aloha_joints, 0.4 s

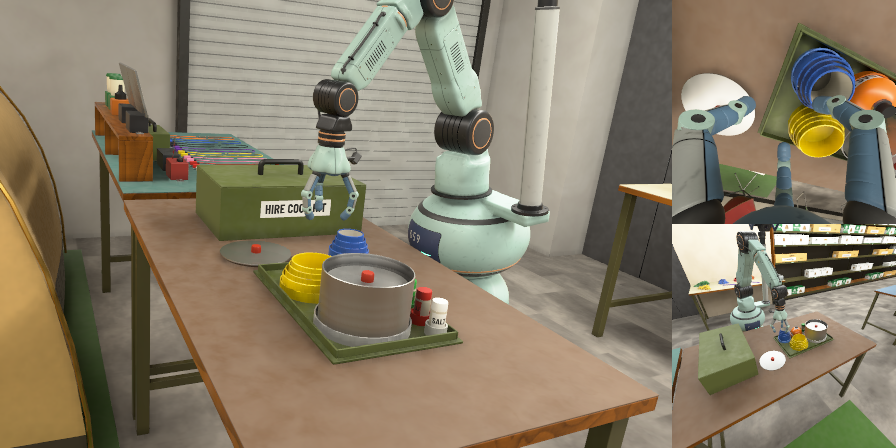R joints -14 20 112 -3 40 -65, 420 109 144, 0 0 -100, 15 99 0, 73, tips 0 -45 146, 38 22 147, -39 22 147. Torso joints 275. Base. Camera 994 1250 490, -45 -85 -28, -89 44 9
[-0.248, 0.346, 1.959, -0.057, 0.700, -1.134, 0.51, 0.000, -0.045, 0.146, 0.038, 0.022, 0.147, -0.039, 0.022, 0.147, 0.275, 0.000, 0.000, 0.000]

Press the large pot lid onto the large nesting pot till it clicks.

[-0.069, 0.494, 1.771, -0.019, 0.735, -1.340, 0.52, 0.000, -0.045, 0.147, 0.039, 0.022, 0.147, -0.039, 0.023, 0.147, 0.275, 0.000, 0.000, 0.000]
